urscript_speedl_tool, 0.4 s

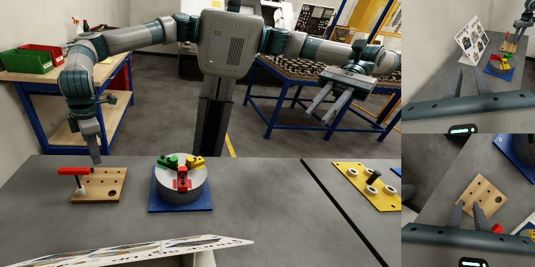R -304 473 496, 0 100 0, 60 0 -80, 28. L 342 215 458, -63 54 -55, -66 1 75, 32. Base. Camera 567, 7 56 83, 99 -12 0

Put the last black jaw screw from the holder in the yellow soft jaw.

speedl(in_tool([-0.029, -0.019, 0.057, 0.00, 0.00, 0.00]), a=5) # right
rq_move(199) # right
speedl(in_tool([0.000, 0.000, 0.000, 0.00, 0.00, 0.00]), a=5) # left
rq_move(190) # left
set_base([0.000, 0.000, 0.000])
